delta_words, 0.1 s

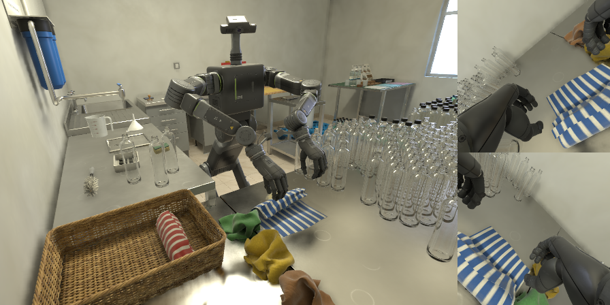R 144 463 742, 5 100 -1, 71 -4 -71, 31, tips 15 24 125, 21 70 125, 4 69 125, -13 71 122, -27 73 110. L 306 462 871, 1 100 -2, -53 2 85, 31, tips 15 -24 124, 21 -70 125, 4 -70 125, -13 -70 122, -28 -72 110. Base. Camera 604, -2 38 93, 100 4 0

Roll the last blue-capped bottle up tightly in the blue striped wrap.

R up 8 near 1t500500500i500500500m500499500r500500500l500500500 L right 1 up 8 near 1 tipaway 0 open 1t500500500i500500500m500500500r500500500l500500500 B500500500
